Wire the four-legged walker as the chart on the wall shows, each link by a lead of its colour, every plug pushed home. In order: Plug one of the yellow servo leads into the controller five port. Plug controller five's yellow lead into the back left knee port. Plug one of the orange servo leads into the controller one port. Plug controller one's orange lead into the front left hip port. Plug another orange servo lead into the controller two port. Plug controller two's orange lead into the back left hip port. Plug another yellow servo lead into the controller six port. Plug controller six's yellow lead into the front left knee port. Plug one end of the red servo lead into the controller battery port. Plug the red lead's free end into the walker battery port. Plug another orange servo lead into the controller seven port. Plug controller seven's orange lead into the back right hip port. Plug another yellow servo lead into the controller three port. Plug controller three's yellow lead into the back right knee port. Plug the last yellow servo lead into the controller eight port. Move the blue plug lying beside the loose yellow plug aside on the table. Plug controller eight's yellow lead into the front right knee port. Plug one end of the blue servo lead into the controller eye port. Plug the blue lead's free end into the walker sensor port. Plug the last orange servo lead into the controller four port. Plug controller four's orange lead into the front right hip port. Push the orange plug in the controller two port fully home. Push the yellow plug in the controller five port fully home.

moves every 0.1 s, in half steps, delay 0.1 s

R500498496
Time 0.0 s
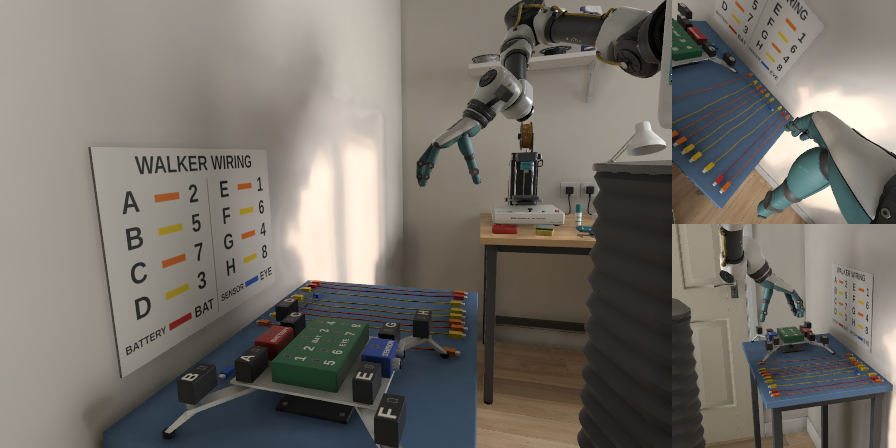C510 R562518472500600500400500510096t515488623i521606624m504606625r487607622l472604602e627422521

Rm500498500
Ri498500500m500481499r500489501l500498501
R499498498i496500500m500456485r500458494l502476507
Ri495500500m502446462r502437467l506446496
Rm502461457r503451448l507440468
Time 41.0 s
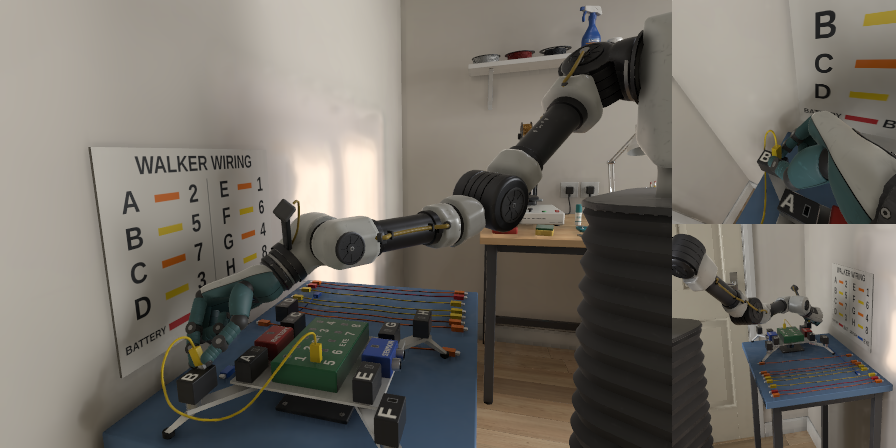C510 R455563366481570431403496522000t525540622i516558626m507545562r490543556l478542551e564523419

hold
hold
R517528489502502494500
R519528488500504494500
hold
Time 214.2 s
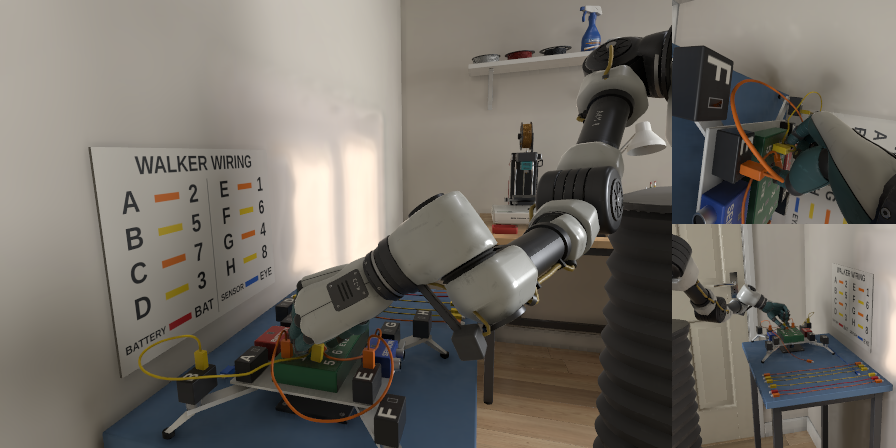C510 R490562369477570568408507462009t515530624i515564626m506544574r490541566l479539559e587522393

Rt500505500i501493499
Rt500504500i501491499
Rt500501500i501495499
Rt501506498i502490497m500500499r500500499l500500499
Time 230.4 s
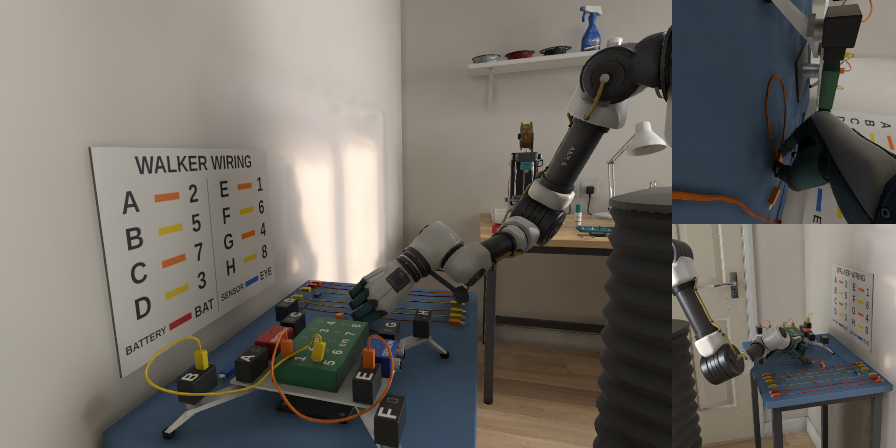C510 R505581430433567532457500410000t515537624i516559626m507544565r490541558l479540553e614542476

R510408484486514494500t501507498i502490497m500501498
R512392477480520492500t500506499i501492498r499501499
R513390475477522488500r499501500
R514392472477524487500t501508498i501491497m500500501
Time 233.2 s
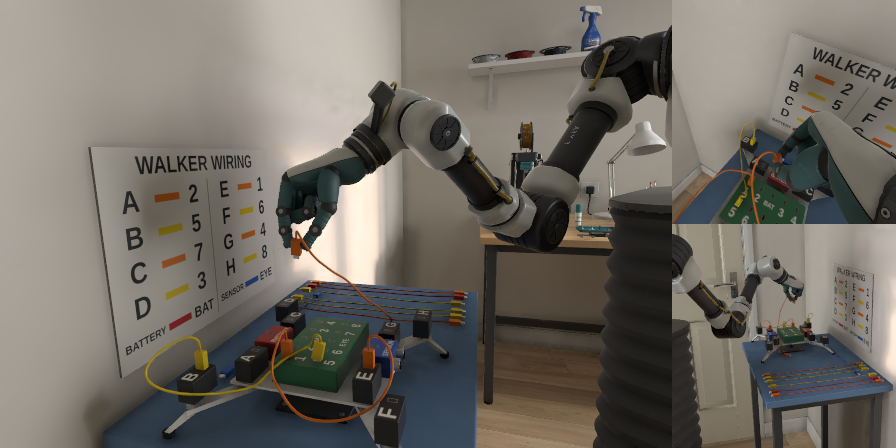C510 R484531377477590463404486525001t515536624i516558626m507545563r490543556l478541551e581532418

R492592488475526495500
R499588498478522497500t502513496i503486495
R506578504482516497500t501508498i501491497
R506554506491510497500t501507498i501493498
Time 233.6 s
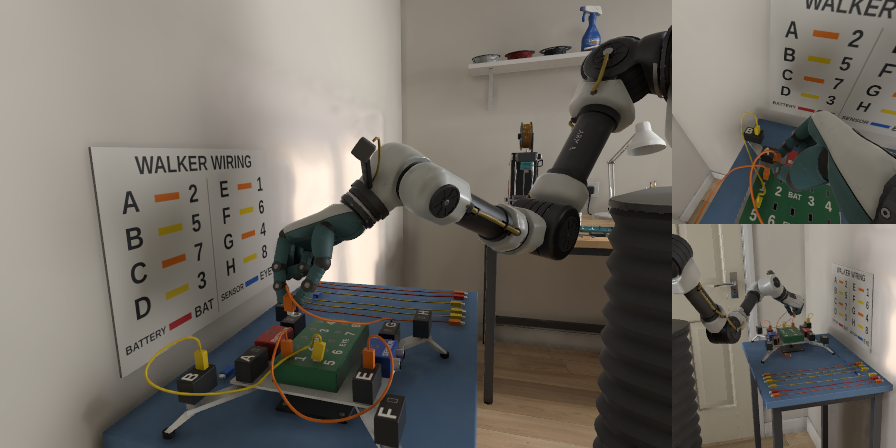C510 R482549375473584453409494542001t515536624i516558626m507545563r490543556l478541551e586536418

R504528505m500500501r500499500l500500501
R503510503r500499501
R503502501501500502500
hold
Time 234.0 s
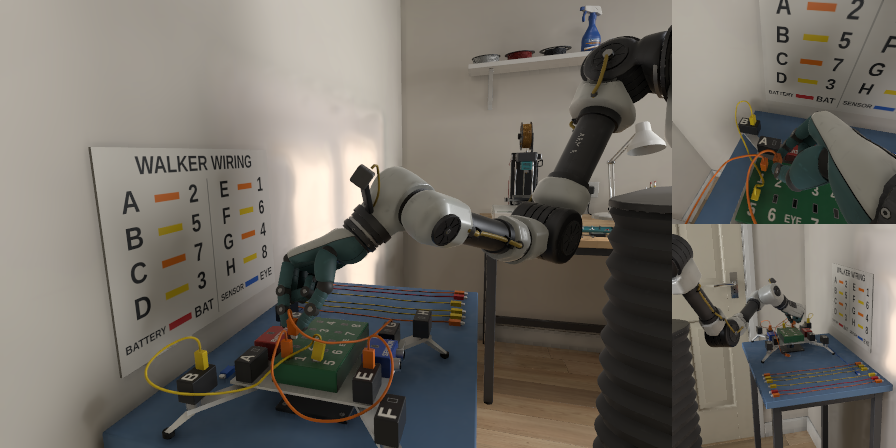C510 R482555375472583452411496545002t515535624i516559626m507545564r490542557l478541552e589538420

hold
hold
hold
R504496501
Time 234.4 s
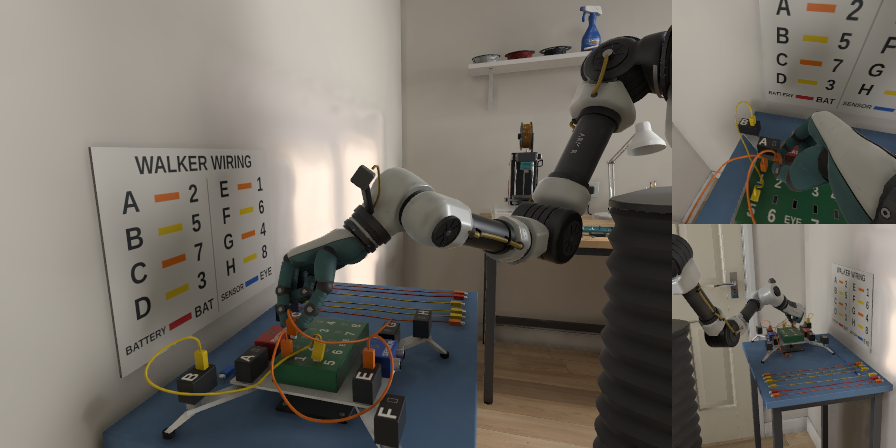C510 R482555375472583452411496545002t515535624i516559626m507545564r490542557l478541552e589538420

hold
R504496501
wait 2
R503506501497496499500
R503514503496492495500
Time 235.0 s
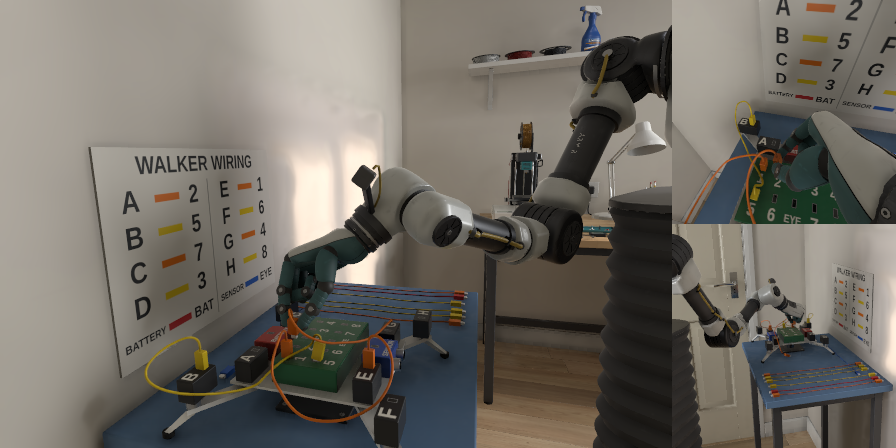C510 R482555376472583452411496545002t515535624i516559626m507545564r490542557l478541552e589538420

R504518505
R503510503
R506506504
R506502504
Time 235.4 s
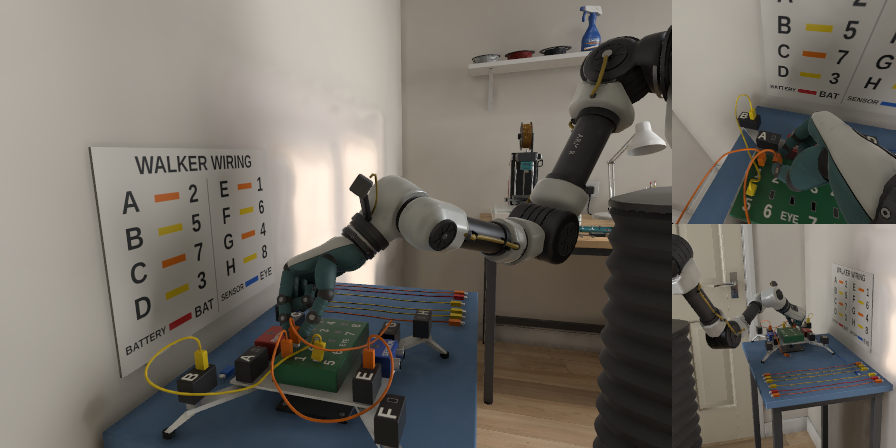C510 R483558376476583449409499542002t515535624i516559626m507545564r490542557l478541552e589539423

Rt501509497i501491497l501500500
R503500501t501510497i501490496
Rt501511497i502488496r500501499
Rt501513496i502487496m500500499l500500499
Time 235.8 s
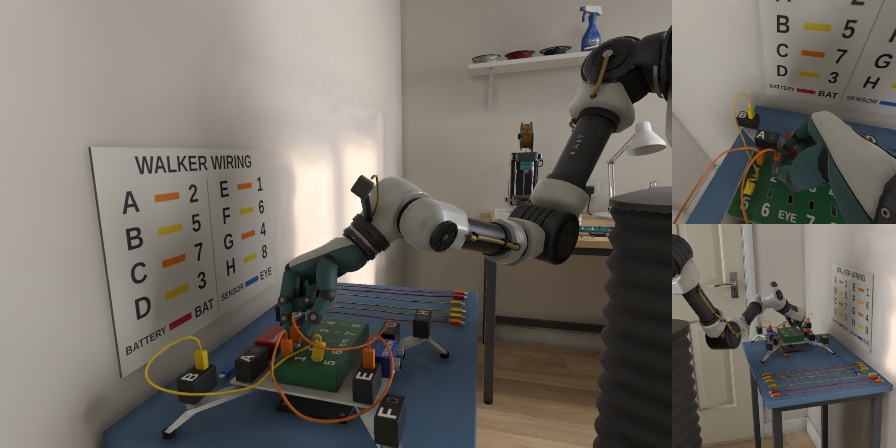C510 R483559377475583449409499542001t516536624i516559626m507545564r490542557l478541552e589539423

Rt501515495i502485495
Rt502524491i504476490m499500500
Rt504533484i507467483l501500501
R502502499500496500500t504533483i507467482l501500500
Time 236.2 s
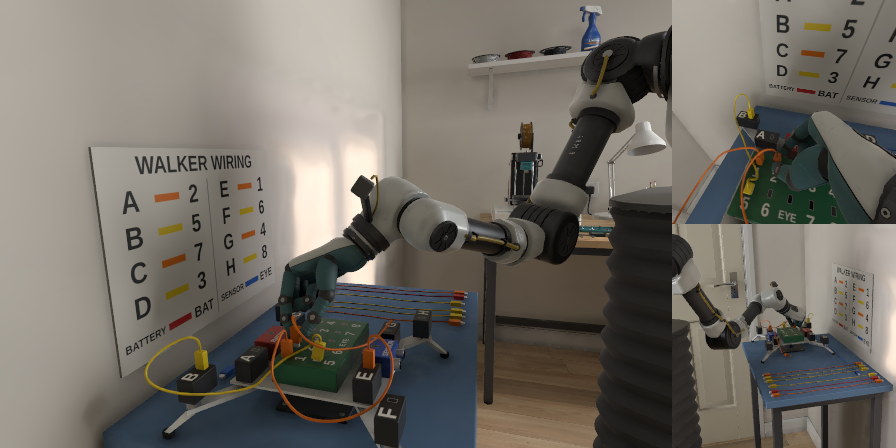C510 R483559377475583449409499542000t516536624i517558626m506545563r490543556l478541551e589539423

R503504501499488498500t504534483i505466481
R503510501499484498500m500500499
R504514501501486497500i507466481
R504518499501490497500
